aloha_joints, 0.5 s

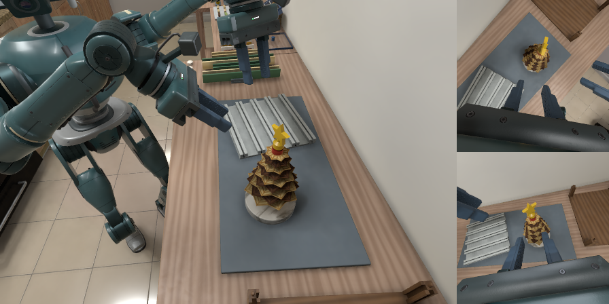R joints 95 0 -56 62 -107 77 4, 589 122 334, 41 58 -70, 82 -57 1, 34. L joints 131 38 -107 73 110 -91 24, 555 249 356, 32 -5 -95, -16 -99 0, 35. Torso joints 332. Base. Camera 876 -109 635, -52 44 -73, 67 74 -4
[2.284, 0.664, -1.861, 1.271, 1.918, -1.593, 0.419, 0.32, 1.653, -0.002, -0.973, 1.084, -1.862, 1.340, 0.062, 0.31, 0.332, 0.000, 0.000, 0.000]

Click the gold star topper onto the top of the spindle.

done
